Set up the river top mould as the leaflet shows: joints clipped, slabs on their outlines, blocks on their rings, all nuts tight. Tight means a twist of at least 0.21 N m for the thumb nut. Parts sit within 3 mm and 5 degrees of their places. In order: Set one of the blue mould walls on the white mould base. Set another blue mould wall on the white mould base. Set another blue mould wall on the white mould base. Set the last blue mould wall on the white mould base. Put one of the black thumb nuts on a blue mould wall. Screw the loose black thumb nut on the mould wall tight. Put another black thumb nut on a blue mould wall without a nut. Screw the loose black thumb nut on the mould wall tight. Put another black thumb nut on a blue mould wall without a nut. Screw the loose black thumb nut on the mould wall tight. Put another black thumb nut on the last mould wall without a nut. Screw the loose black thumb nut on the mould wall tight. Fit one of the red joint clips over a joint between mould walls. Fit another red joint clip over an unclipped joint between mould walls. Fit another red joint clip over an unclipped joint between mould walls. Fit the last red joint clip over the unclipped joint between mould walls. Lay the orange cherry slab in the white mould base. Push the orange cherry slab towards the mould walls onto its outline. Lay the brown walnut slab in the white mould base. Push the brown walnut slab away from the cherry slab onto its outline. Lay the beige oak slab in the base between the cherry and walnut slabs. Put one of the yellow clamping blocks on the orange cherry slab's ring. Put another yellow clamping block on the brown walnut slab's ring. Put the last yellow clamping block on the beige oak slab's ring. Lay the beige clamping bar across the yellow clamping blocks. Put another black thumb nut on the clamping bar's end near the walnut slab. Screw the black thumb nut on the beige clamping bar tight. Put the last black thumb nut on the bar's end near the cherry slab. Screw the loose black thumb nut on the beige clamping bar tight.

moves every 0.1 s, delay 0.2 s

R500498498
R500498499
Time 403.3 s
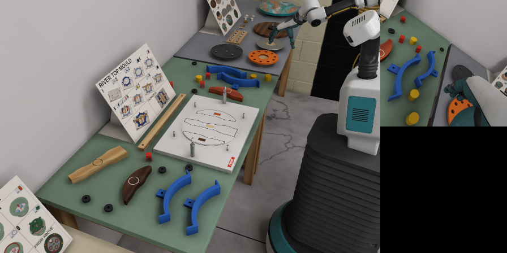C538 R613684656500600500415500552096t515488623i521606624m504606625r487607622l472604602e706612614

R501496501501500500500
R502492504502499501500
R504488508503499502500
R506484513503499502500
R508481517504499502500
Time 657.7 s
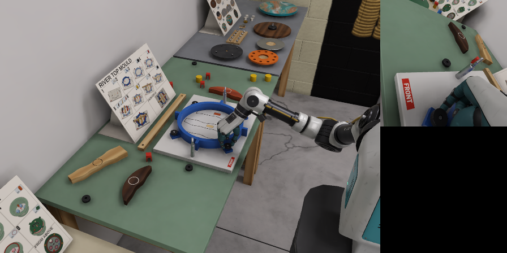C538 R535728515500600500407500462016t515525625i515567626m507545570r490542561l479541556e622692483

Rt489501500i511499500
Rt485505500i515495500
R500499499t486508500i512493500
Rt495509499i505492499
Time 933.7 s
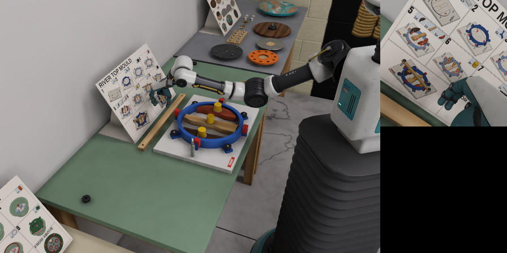C538 R465718570500600499408501539042t515518624i523575626m506575625r490540566l479540559e565686545

R502522499
R501512499
R501503499
hold
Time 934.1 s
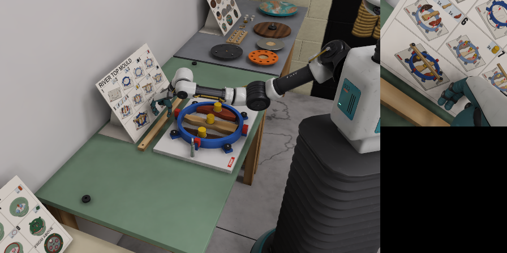C538 R466728570500600500408500539042t515518624i523575626m506575625r490540566l479540559e567688543

hold
R501499499
R501501499501500500500
R501503499
R502503499
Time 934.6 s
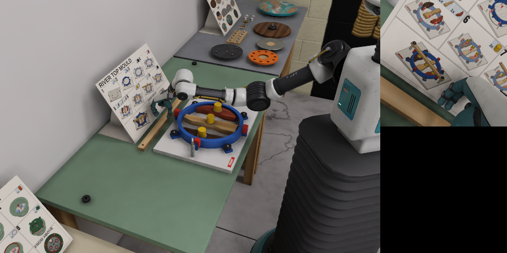C538 R466728570500600500408500539042t515518624i523575626m506575625r490540566l479540559e567688543

R502503500
R502504499
R501504499
R501504499
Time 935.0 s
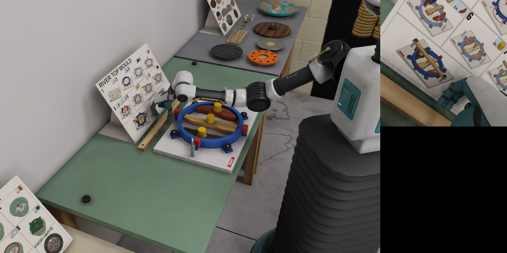C538 R466730570500600500408500539042t515518624i523575626m506575625r490540566l479540559e567689543

R501503500
R502503500
R502503499
R502504499
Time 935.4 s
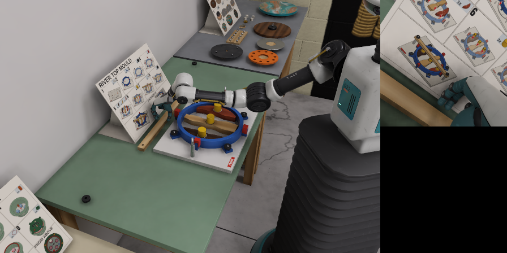C538 R465733570500600500408500539042t515518624i523575626m506575625r490540566l479540559e567689542

R501504499
R501504499
R501502499
hold
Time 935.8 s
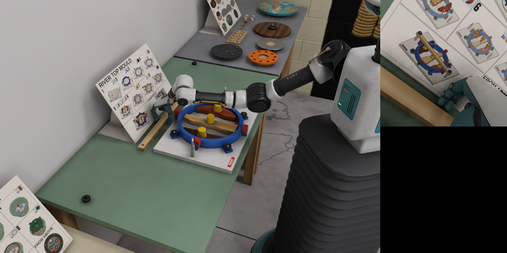C538 R466735570500600500408500539042t515518624i523575626m506575625r490540566l479540559e567689542

hold
Rm500501500
Rt500505500i500494500m500495500
hold
Rt500505500i500494500m500495500
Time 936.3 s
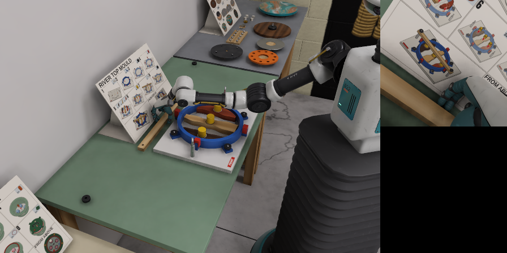C538 R466736570500600500408500539041t515518624i523575626m506575625r490540566l479540559e567689542

Rt500504500i500493500m500495500
Rt500504500i500493500m500495500
Rt500504500i500498499m500495500
Rt500499500m500495500
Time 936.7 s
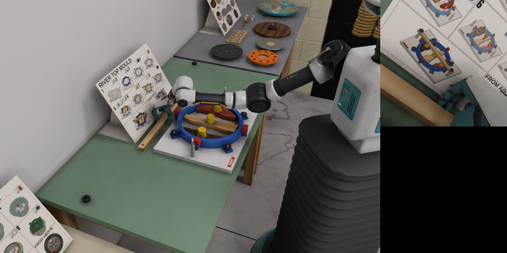C538 R466736570500600500408500539028t515524624i524567626m506568625r490540566l479540559e567689542

Rt500506499i500494499m500498499
Rt501518496i499488498m499493497r500500498l500500498
Rt502529491i498485496m499489495r500500497
R501496499t503530490i498484495m499488495r500500497l501500497
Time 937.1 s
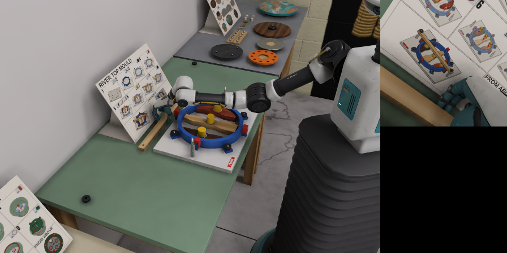C538 R466736570500600500408500539026t515523625i524565626m506565625r490540566l479540559e567689542

R501486499t503531489i497483494m500487495r500500497
R501473499r500500497l501501498
R501458500r500500497l500501498
R502448500r500500497l500500498
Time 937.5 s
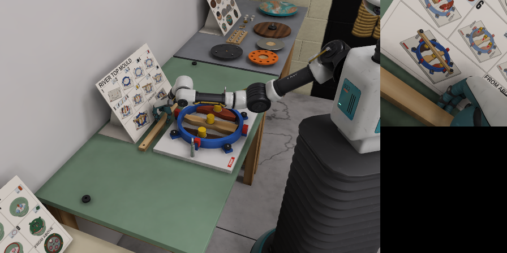C538 R465733570500600500408500539024t515526624i524564626m506565625r490540562l479540556e567689542

R503443499i498482494l500500498
R507444497r500501497l500501498
R518452494
R532461490
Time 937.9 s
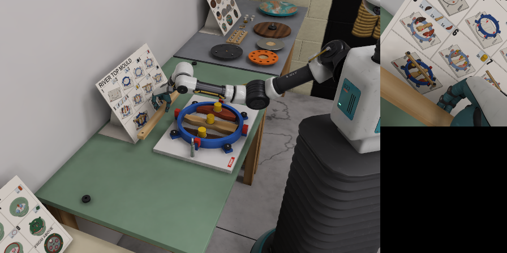C538 R466715570500600500408499539024t515526625i524564626m507565625r490540559l479540553e565686545

R545477485r500501499l500501498
R551488484
R554497483
R554498482t505530489r499501499
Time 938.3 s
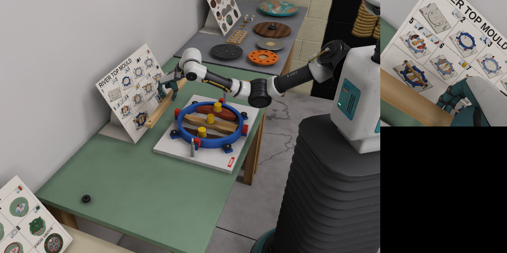C538 R479702566499600501408499539024t514526625i524564626m507565625r490541557l478542551e575692553

R554499482
R553499482
R551499482
R548499481
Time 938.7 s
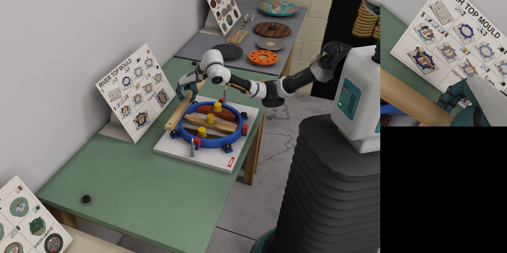C538 R499702559499600501408499539024t515526624i524564626m507565625r490542556l478542551e591697563

R537501483
R525504486
R513503491
hold
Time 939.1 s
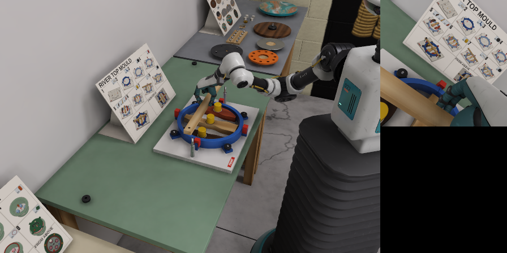C538 R516702553499600501408499539024t515526624i524564626m507565625r490542556l478542551e602697570

hold
hold
hold
hold
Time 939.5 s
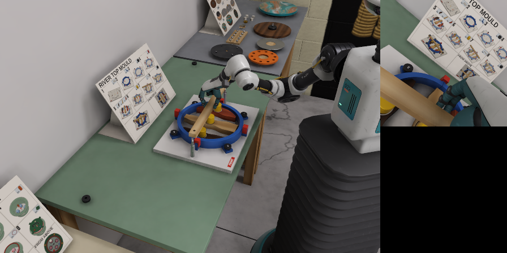C538 R518703551500600500408500539024t515526624i524564626m507565625r490542556l478542551e603698570

hold
R499499498
R499499497
hold
hold
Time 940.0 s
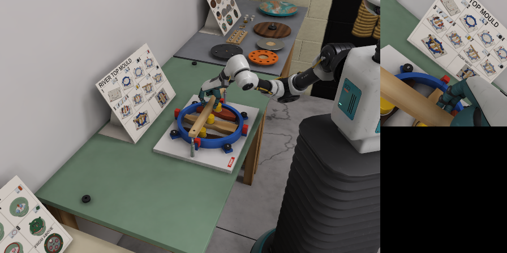C538 R518703551500600500408500539024t515526624i524564626m507565625r490542556l478542551e603698569

hold
R500501499501501500500
R500504499502502499500
R500505498502502499500t505529489i497481493r500501500
R500504498502502500500
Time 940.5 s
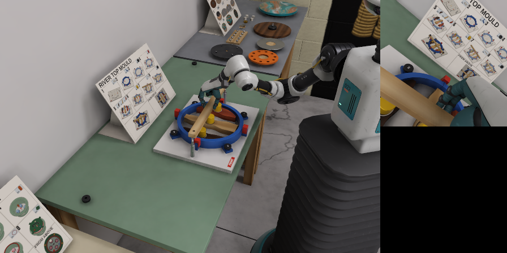C538 R518704551500600501408500539024t515526624i524564626m507565625r490542556l478542551e603700566

R500502499
hold
hold
hold
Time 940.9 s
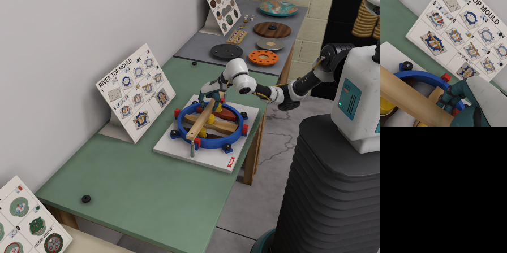C538 R517706551500600503409499541024t516525624i525564626m507565625r490543556l478542551e603703562

hold
R500499498
R500502499
R500504499501499499500
R500504500
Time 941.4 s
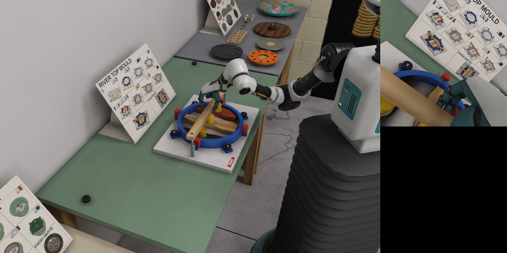C538 R517706551500600503409499541024t516525624i525564626m507565625r490543556l478542551e603703562

R500504499
R500498499
hold
R500498499500500500500
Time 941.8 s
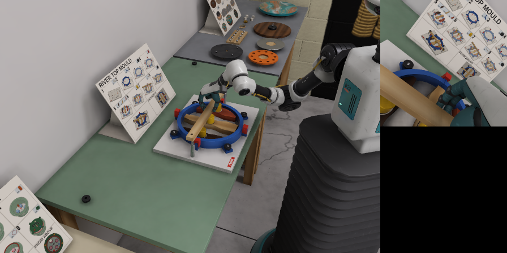C538 R517707551501600504409499540024t516525624i525564626m507564625r490543556l478542551e603703562

hold
hold
hold
hold
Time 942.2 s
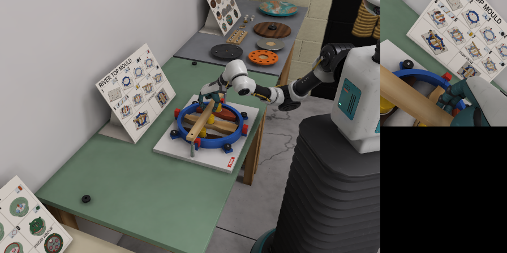C538 R517707551501600503409500540024t516525624i525564626m507564625r490543556l478542551e603703562

R500496499
R500494499501500501500
R500494499
hold
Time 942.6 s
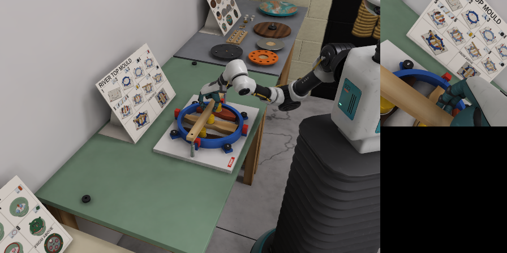C538 R517707552501600504409499540024t516525624i525564626m507564625r490543556l478542551e603703562

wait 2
R501499499
R501501499
R501503499
R500504498500499499500
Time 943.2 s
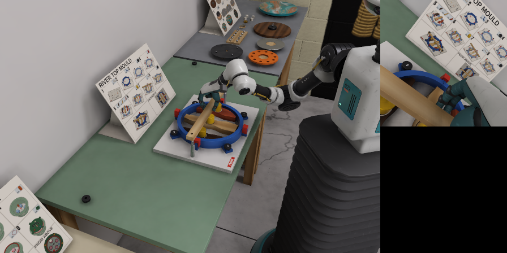C538 R517706552500600504409498540024t516525624i525564626m507564625r490543556l478542551e603703562

R500505498
R500504498500500500500
R501502499
hold
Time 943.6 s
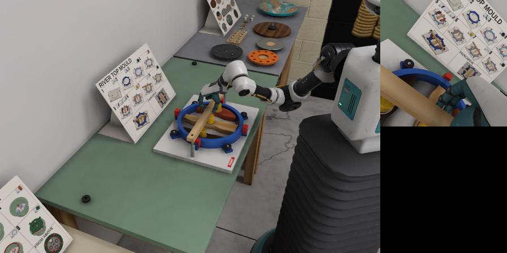C538 R517709551501600504408499540024t516525624i525564626m507564625r490543556l478542551e604704561

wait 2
Rt505530490i496481493m499488495
hold
R500499499
R500502499
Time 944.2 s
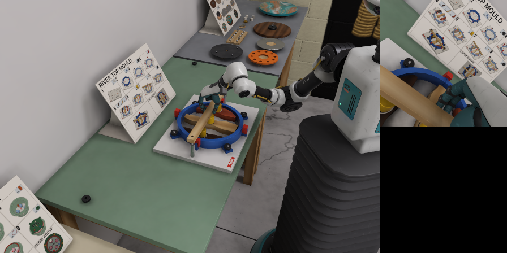C538 R517709552501600504408499540024t516525624i525564626m507564625r490543556l478542551e604704561

R501504499
R501505498
R500504498
R500504498
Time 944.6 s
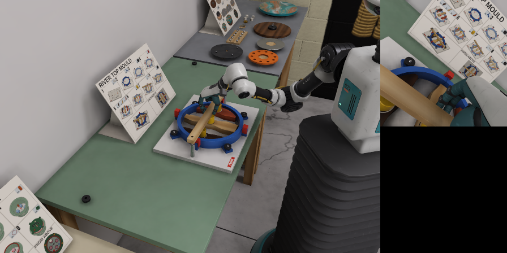C538 R517712552501600504408499540024t516525624i525564626m507564625r490543556l478542551e605704561

R501504499
R501504499
R501505499
R500505499
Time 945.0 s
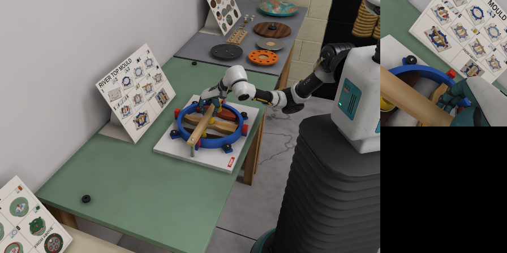C538 R517714551501600504408499540024t516525624i525564626m507564625r490543556l478542551e607705560

R500504499
hold
hold
Rt504527492i496482494m499490496
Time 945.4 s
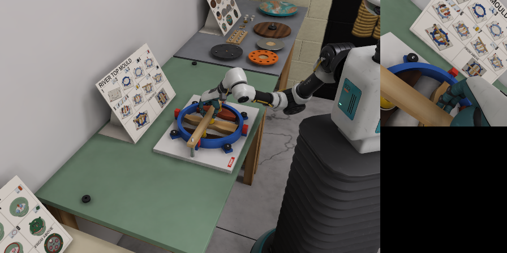C538 R517716552501600504408499540024t516524625i524564626m507564625r490543556l478542551e608706559

Rt502513497i498492497m499495498
R501498499t500499500i500501500m500501500
R501497499t501498500i501503500m500503500
R501492499499500500500t501496500i501504500m501504500
R500487499498500500500t500494500i500509500m500508500r500499502l500499501
R500483499497500501500t499496500i500507500m500506500r500500504l501498505
R500483499t499500500i499504500m499504500r500499504l500498504
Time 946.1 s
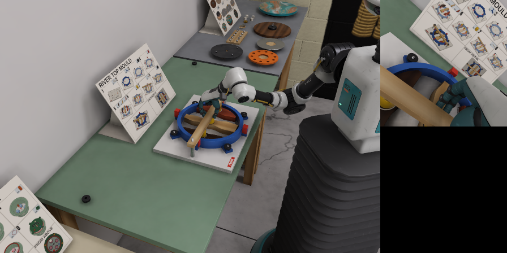C538 R517714551501600503408499540031t516521625i525567626m507568625r490543556l478542551e607704562

R501488499498500500500r500498506l501498504
Rt499502500l500499504
Rr500500503l501499504
R500498498r500500502l500500503
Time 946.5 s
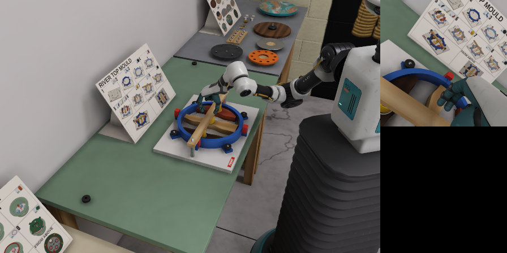C538 R517709552500600500408500540038t515520625i524573626m506573625r490540563l478539556e606701566

Rt500501500r500500502
hold
R499494501
R496485503
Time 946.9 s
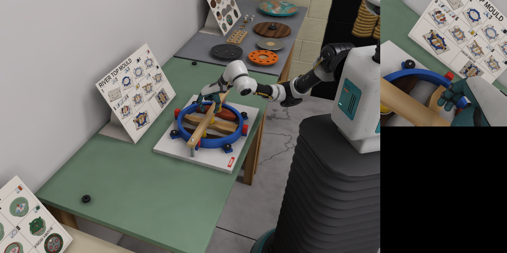C538 R517709551500600500408500540038t515520625i524573626m506573625r490541565l478539559e605701566

R490481510
R481485518
R476492522
R478496520
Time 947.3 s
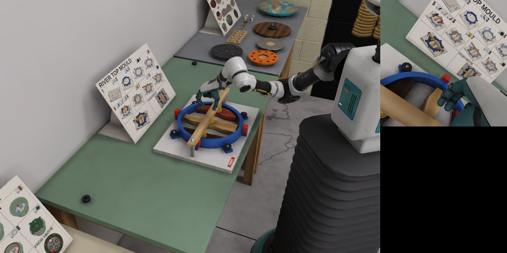C538 R515704554500600500408500540037t515521625i524573626m506573625r490541566l478539559e602695572

R485498513
R493498505
hold
hold
